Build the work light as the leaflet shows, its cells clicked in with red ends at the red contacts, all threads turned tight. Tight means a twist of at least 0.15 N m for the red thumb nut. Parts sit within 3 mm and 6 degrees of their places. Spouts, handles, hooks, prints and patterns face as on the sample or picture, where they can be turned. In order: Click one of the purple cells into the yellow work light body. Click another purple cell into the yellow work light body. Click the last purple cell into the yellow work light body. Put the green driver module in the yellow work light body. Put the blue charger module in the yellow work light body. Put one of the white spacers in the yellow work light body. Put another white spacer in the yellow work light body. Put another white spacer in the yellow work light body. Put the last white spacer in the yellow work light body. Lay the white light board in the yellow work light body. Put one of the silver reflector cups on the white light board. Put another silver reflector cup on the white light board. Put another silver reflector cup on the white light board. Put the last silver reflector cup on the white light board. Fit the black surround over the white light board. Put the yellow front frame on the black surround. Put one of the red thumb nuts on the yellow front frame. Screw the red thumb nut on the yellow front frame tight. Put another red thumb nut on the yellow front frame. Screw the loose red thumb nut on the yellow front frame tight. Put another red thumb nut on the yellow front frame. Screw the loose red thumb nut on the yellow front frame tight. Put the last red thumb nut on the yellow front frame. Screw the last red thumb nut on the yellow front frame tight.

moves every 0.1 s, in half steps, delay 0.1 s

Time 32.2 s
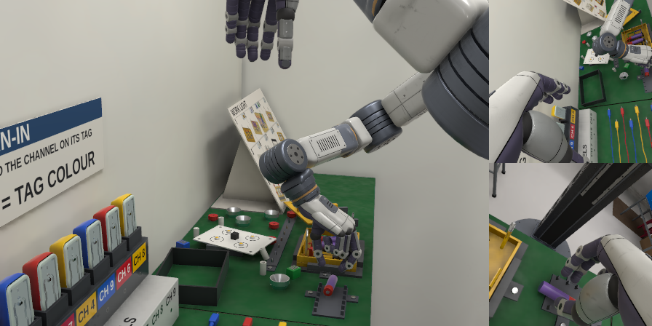C515 R544624525500600500595500470026t515526625i523568626m506567625r490540566l478539559e573569587 L509519447500600500523500403096t515512623i521394624m504394625r487393622l472396602e551518370

R502514498
R502526498
R504536499
R502534500
R502530500
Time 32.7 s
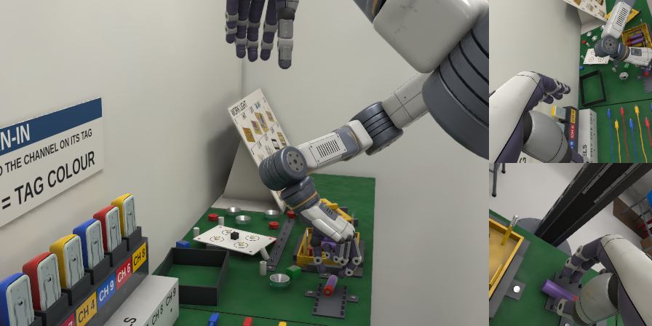C515 R544628525500600500595500470026t515526625i523568626m506567625r490540566l478539559e573570586 L509519447500600500523500403096t515512623i521394624m504394625r487393622l472396602e551518370

R500524500
R500514500
hold
hold
Rt499499500
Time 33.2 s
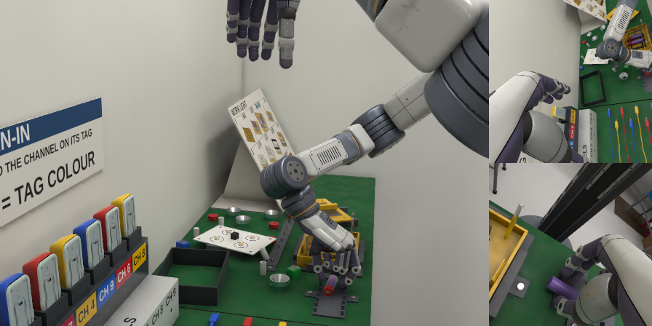C515 R544632524499600500595501470026t516527624i523568626m506567625r490540566l478539559e574571585 L509519447500600500523500403096t515512623i521394624m504394625r487393622l472396602e552518370

Rt499498500
Rt499504500i500494500m500495500
R502510502t499503501
Ri500494500m500495500
Rt500505500i500494500m500495500
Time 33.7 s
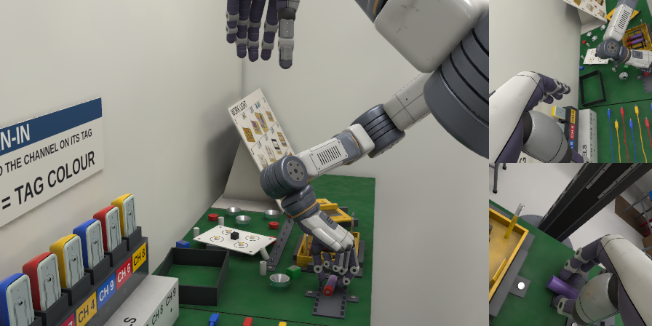C515 R544632525498600500595501470020t515528625i523563626m506563625r490540566l478539559e574571586 L509519447500600500523500403096t515512623i521394624m504394625r487393622l472396602e552518370

Rt500506500i500494500m501495500
Rt500507500i500494500m501495500
Rt500507500i500494500m500495500
Rt500509499i500499500m500495500
Rt500505499m500494500
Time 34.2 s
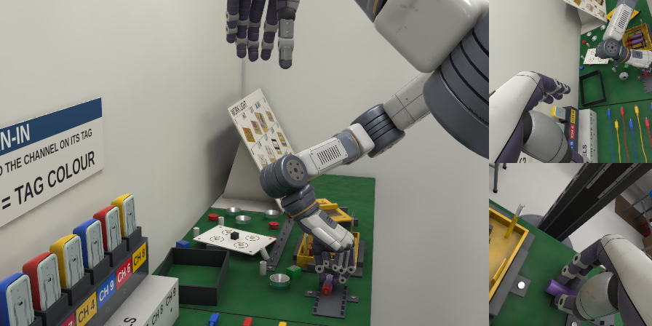C515 R544632525498600500595502470010t515530626i524555626m506556626r490540566l478539559e574571586 L509519447500600500523500403096t515512623i521394624m504394625r487393622l472396602e551518370

Rt500513496i499495498m500497498r500500499
Rt500514496i499494498r500500498l501501498
Rm499498498r500500497
Rm499496499l501500498
Rt501513497r500501498l500500498
hold
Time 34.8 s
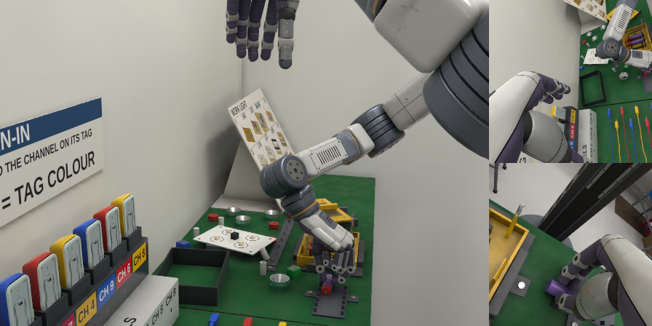C515 R544632525498600500595502470008t515531625i523553625m506554626r490540563l479539557e574571586 L509519447500600500523500403096t515512623i521394624m504394625r487393622l472396602e551518370

Rt501510498i500496499m500497499r500500499
R504514499t500503499i500499499m500499499r500499500l500500501
Rt500499500i500501500m500501500r500499501
R504516499t500497500i500504500m500504500
Rt500495500i500505500m500506500
Rt500495500i500510500m500510500r500500502l501500501
Rt499495500i500508500m500506500
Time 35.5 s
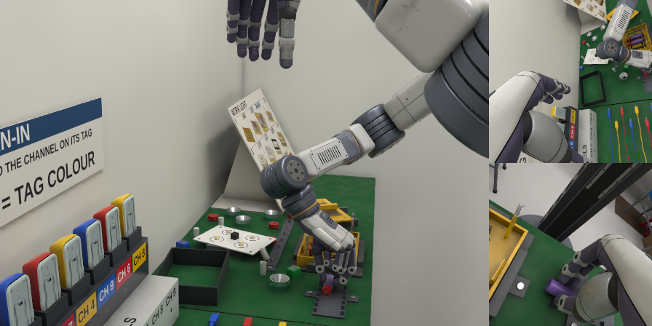C515 R544632524498600500595502470013t516529625i524557625m506558626r490540563l478540557e574571586 L509519447500600500523500403096t515512623i521394624m504394625r487393622l472396602e551518370

Rt499496500i500504500r500500502l500500502
Rt499505500i500495500m500494500r500500502
Ri500495500
Ri500495500m500494500
Rt499505500i500495500m500494500
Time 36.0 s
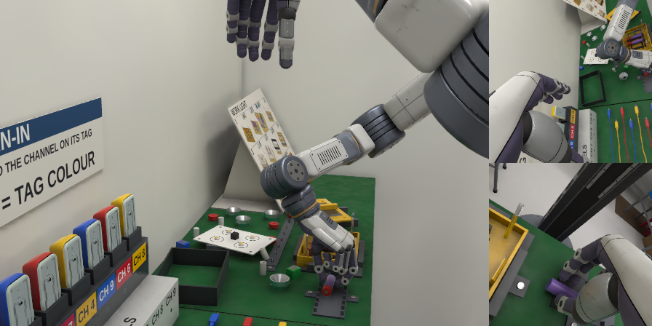C515 R544632524498600500595502470015t516530624i524560626m506560626r490540566l478540559e574571586 L509519447500600500523500403096t515512623i521394624m504394625r487393622l472396602e551518370

Rt499506500i500495500m500494500
Rt499501500i500494500m500499499
Rt499504499i499498500m500498499
Rt500510497i499496498m500495497r500500499l501500499
Rr500500498l501500498
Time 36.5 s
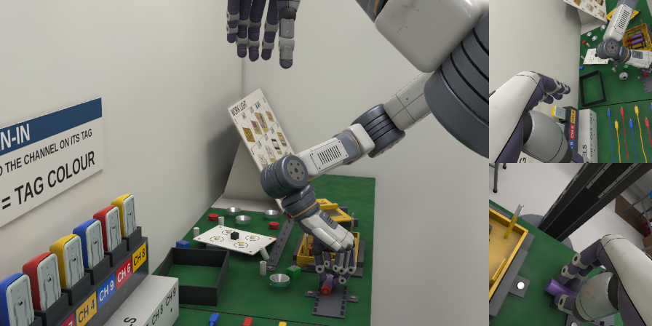C515 R544632524498600500595502470010t516530625i524555626m506556626r490540566l478540559e574571586 L509519447500600500523500403096t515512623i521394624m504394625r487393622l472396602e551518370

Rt500511497m500495498r500500497
Rl500500498
hold
Rr500501498l500500499
R504512499t500508498i499498499m499497499r500501499
R499506496501498496500t500503500i500499500m500499500
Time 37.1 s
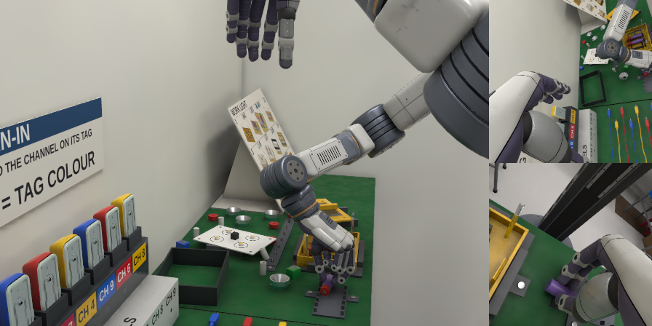C515 R544632524498600500595502470008t516531625i524554625m507554625r490540562l479540556e574571586 L509519447500600500523500403096t515512623i521394624m504394625r487393622l472396602e551518370

R497500492501496494500t500499500i500501500m500501500r500499501l500500501
R491498483499496494500t500497500i500503500m500503500
R490498477499496496500t499494500i500505500m500505500
R492498481t499490500i500512500m500513500r500500502l500500501
R497500492500498498500t499495500i500510500m500511500l500500501
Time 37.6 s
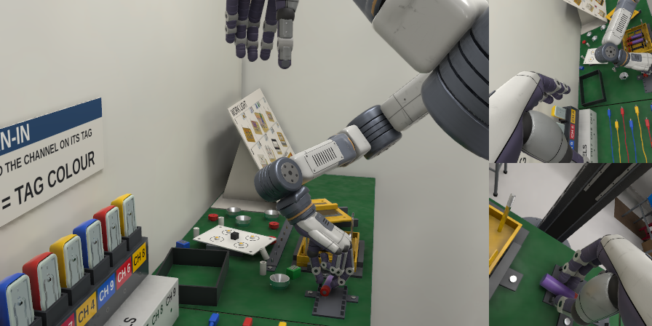C515 R542632521501600500596499472017t516526625i524559625m507558626r490540563l479540557e571571582 L509519447500600500523500403096t515512623i521394624m504394625r487393622l472396602e551518370

Rt499501500l500500502
R500500502r500501501
hold
R498498500500504502500
R496492499501510504500
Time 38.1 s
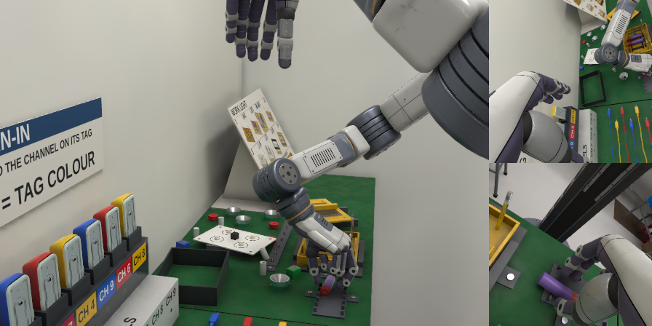C515 R542631521502600500596498473027t515525625i524567625m507568626r491540565l478540559e571571581 L509519447500600500523500403096t515512623i521394624m504394625r487393622l472396602e551518370

R495498497501510504500
R498512498
R500520500
hold
hold
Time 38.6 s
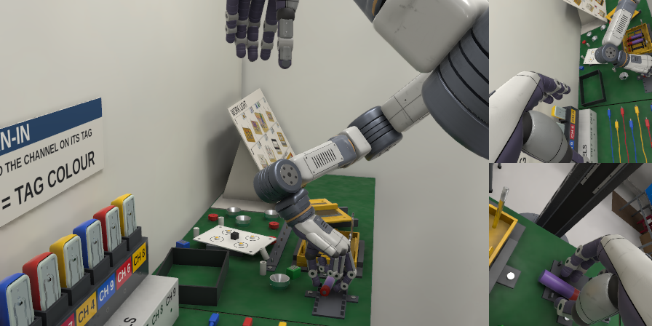C515 R541633521500600500595500468027t515525625i524567625m507568626r491540565l478540559e571571581 L509519447500600500523500403096t515512623i521394624m504394625r487393622l472396602e551518370

hold
Rt500507500i500495500m500494500
hold
R500502500t500507500i500495500m500494500
Rt500506500i500495500m500494500
Ri500495500m500494500
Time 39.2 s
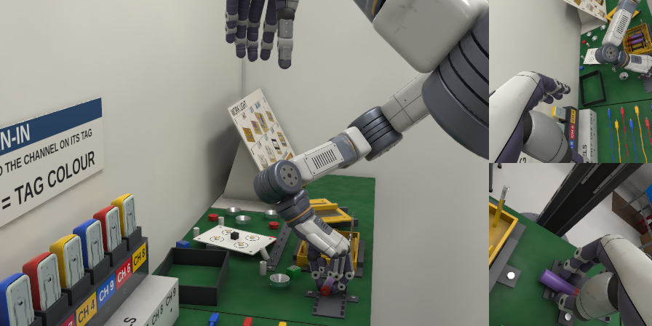C515 R541633521500600500595500468015t515532625i524562625m507562626r491540565l478540559e572571581 L509519447500600500523500403096t515512623i521394624m504394625r487393622l472396602e551518370

Rt500506498i499498499m499498499
Rt501514495i498496498m499495497r499500498l501500498
Rt502522491i498492497m499492495r500500497
Rt502523491i498490497m499489495r500500497l501500497
Ri499489496r500500497
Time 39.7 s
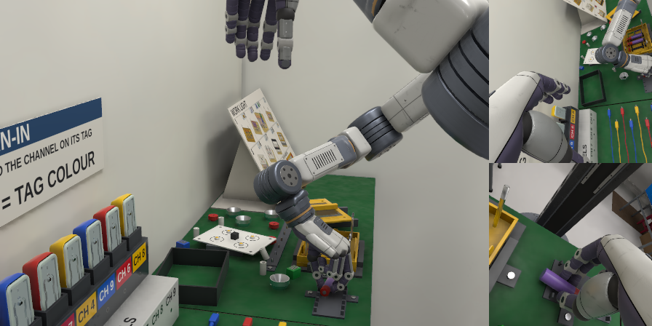C515 R541633521500600500595500468012t515535624i523561625m506561625r490540563l479540558e572572581 L509519447500600500523500403096t515512623i521394624m504394625r487393622l472396602e551518370

Rt502521492r500500497l500500498
Rm500489495r500500497l500500498
Rr500500497l500500498
hold
R500488500r500501498l500501498
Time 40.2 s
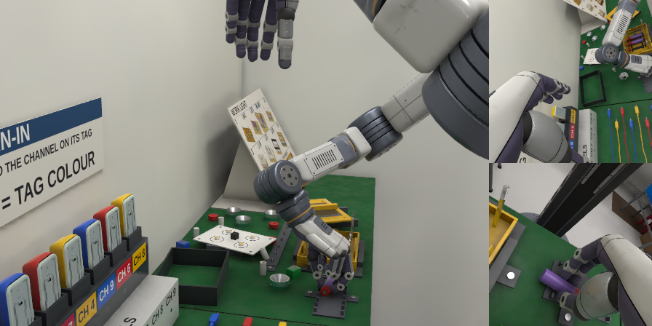C515 R541633521500600500595500468011t515535624i524561625m506561625r490540559l479540554e572572581 L509519447500600500523500403096t515512623i521394624m504394625r487393622l472396602e551518370

R500466500
R498436500
R498410500500502500500r499501499l500501498e482468524
R499404508500516500500e484452544
R502416524500540500500e506458564
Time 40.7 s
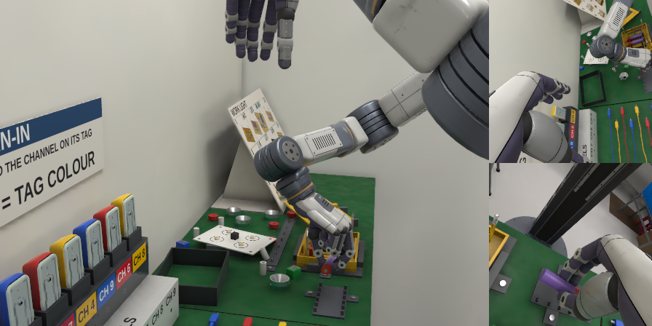C515 R541619521499600500594501467011t515535624i524561625m506561625r490541557l478541552e570568584 L509519447500600500523500403096t515512623i521394624m504394625r487393622l472396602e551518370

R506442542500562498500r500501499e541476578
R507468558500572498500
R507486570500578498500e588500581
R508496576500578500500e600500579
R506498578500578500500
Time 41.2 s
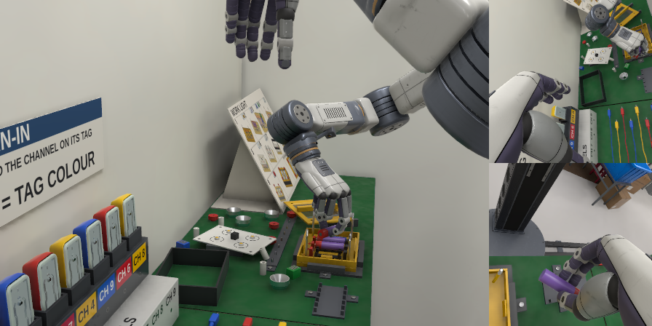C515 R543608533500600500562500421011t515535624i524561625m506561625r490542556l478542551e580562603 L509519447500600500523500403096t515512623i521394624m504394625r487393622l472396602e552518370

R506498578500578500500
R506502576498578500500
R506510568498576500500
R506530554500568500500
R503558538500552500500
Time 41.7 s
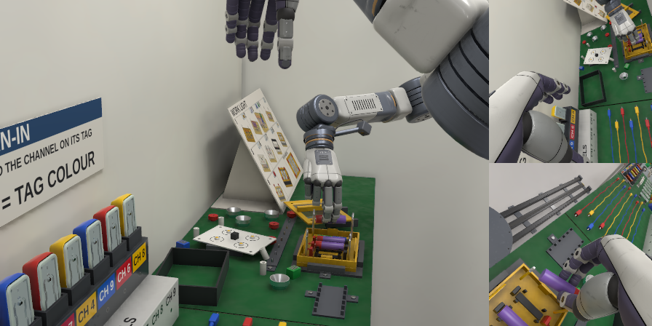C515 R544609552500600499499499400011t515535624i524561625m506561625r490542556l478542551e606557619 L509519447500600500523500403096t515512623i521394624m504394625r487393622l472396602e551518370

R502570522500532500500
R500562510500514502500
R500540502
R500518500
hold
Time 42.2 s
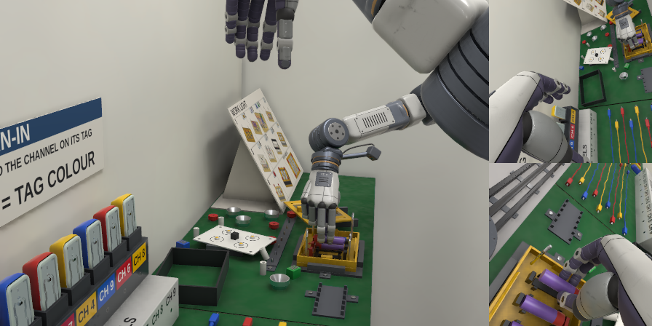C515 R544623556500600500479499402011t515535624i524561625m506561625r490542556l478542551e615558621 L509519447500600500523500403096t515512623i521394624m504394625r487393622l472396602e551518370

hold
R500500498
R500502498
R502512498
R501522496500498500500
R501526496
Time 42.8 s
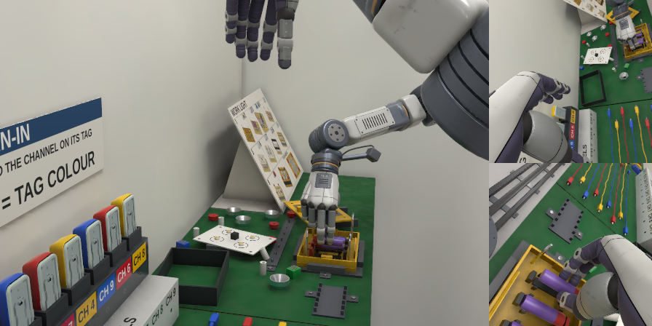C515 R544624556500600500479500402011t515535624i524561625m506561625r490542556l478542551e615559620 L509519447500600500523500403096t515512623i521394624m504394625r487393622l472396602e551518370

R500526500
R500522500
R500518500
R500522500
R500524500
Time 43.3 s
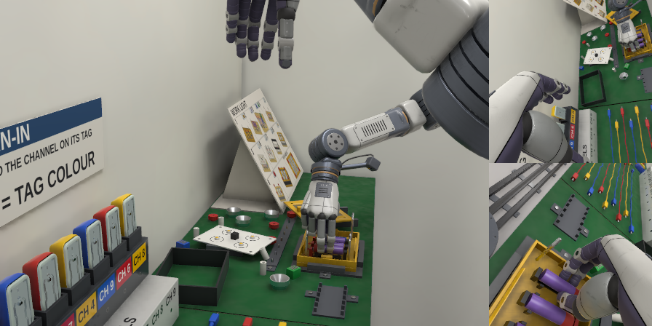C515 R544629555499600499480499402011t515534624i524560625m506560625r490542556l478542551e615561619 L509519447500600500523500403096t515512623i521394624m504394625r487393622l472396602e551518370

R500520500
hold
hold
R500516502502498498500
hold
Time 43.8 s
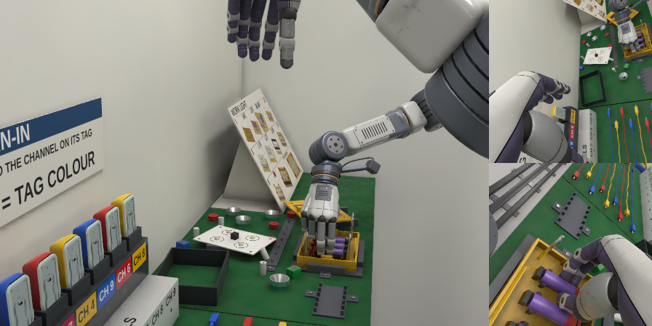C515 R544630555499600499480499402012t515533624i524559624m506559624r490542556l478542551e615562618 L509519447500600500523500403096t515512623i521394624m504394625r487393622l472396602e551518370

hold
hold
R500510502
R500504502
R500498500
R500494500
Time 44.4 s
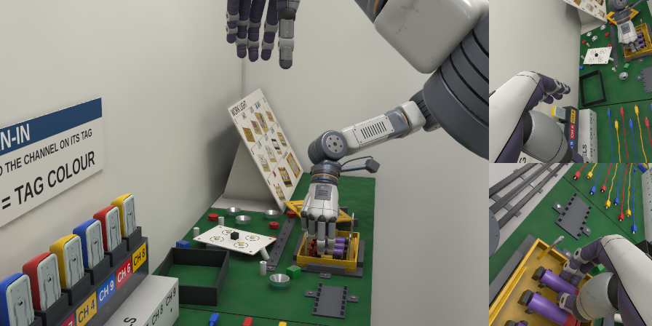C515 R544630555500600500481500402011t515533624i524560624m506560625r490542556l478542551e614562618 L509519447500600500523500403096t515512623i521394624m504394625r487393622l472396602e551518370

hold
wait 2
Rt501511497i499495499m500495498
Rt500499500i500499500m500499500
Rt500498500i500502500m500502500
Rt500496500i500504500m500504500
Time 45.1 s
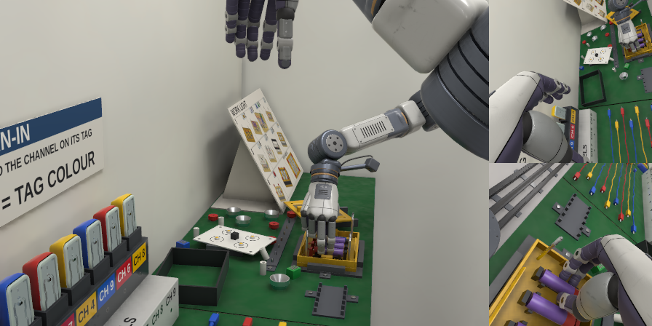C515 R544629555500600500481500402013t515533625i524560625m507560625r490542556l478542551e614561618 L509519447500600500523500403096t515512623i521394624m504394625r487393622l472396602e551518370

hold
Ri500501500r500500501l500500501
Rr500500503l500499503
Rt500498500
Rr500499502l501499502
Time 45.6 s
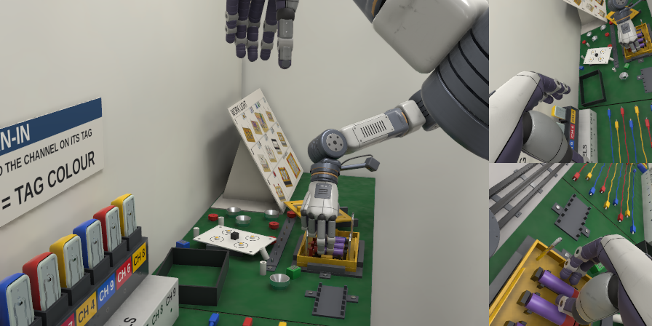C515 R544629555500600500481500402020t515529625i524563625m507564625r490542557l478541552e614561618 L509519447500600500523500403096t515512623i521394624m504394625r487393622l472396602e551518370

Rr500499502
hold
Rr500499501
Rt500498500
R500498502t501497500
R500482502
R500460500
R500438500t500499500r500501500
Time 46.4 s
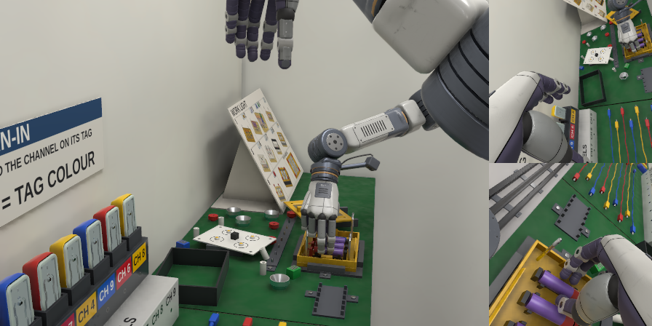C515 R544628555500600500481500402021t515528624i524563625m507564625r490540561l479540554e615561619 L509519447500600500523500403096t515512623i521394624m504394625r487393622l472396602e551518370

R500428500t499501500i500501500r500500501l500500501
R500436500m500501500r500500502l500500502
R500454500r500500503
R500476500t500501500i500501500r500500503l500500502
hold
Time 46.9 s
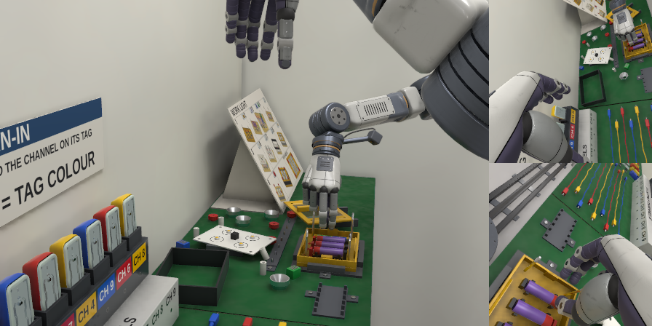C515 R545613555500600500481500402022t515528624i524564625m507565625r490541562l478540556e614555622 L509519447500600500523500403096t515512623i521394624m504394625r487393622l472396602e551518370

Rr500500502l500500502
hold
Rr500500502
Rt500499500i499502501m500499500l500500501
Rt500491502i499512503m499492494
Rt500476502i496526502m498480476
Rt500466500i496533499m499479459l501499501
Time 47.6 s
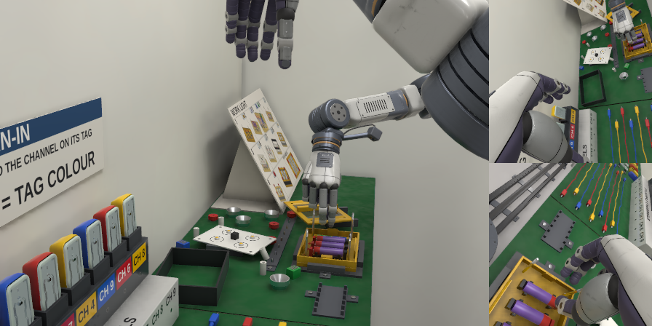C515 R544612555500600500481500402025t515526625i523569627m506563624r490541566l478540559e614555622 L509519447500600500523500403096t515512623i521394624m504394625r487393622l472396602e551518370

Rt500469497i493527496m500489463
Rm501498478
Rm501501490
hold
Rm500500497
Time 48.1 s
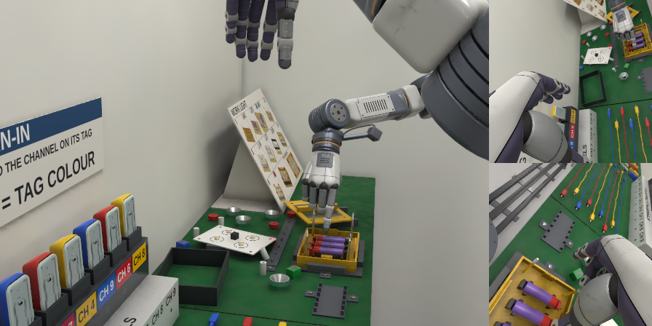C515 R544612555500600500481500402071t515488623i516605624m506543578r490541566l479539560e614555622 L509519447500600500523500403096t515512623i521394624m504394625r487393622l472396602e551518370

R493506493500494500500t500516501i499489501m500500498
R480514479500482500500
R468520467500464500500t500514500i499487500
R461524465500444500500t500512500i500488500
R459526463500428500500t500515500i500487500
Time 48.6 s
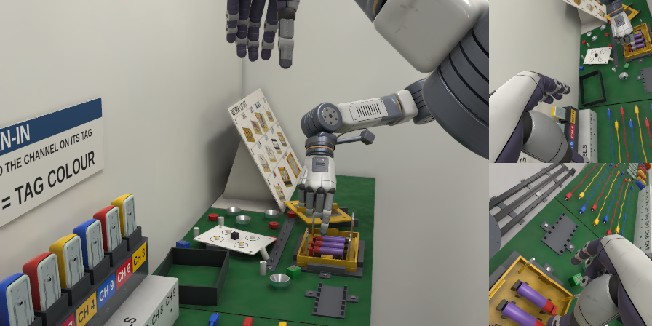C515 R541614552500600500493500400050t515504624i515593625m506543574r490541566l479539560e608559619 L509519447500600500523500403096t515512623i521394624m504394625r487393622l472396602e551518370

R460526461500424500500t500515500i500487500
R460524461500424500500t500511500i500488500
R460524461500424500500t500501500
R463524464500436500500t501503500i501495500m500500499r500500499
R468520467500458500500t501512498i501488498m500500497r500500497l500500498
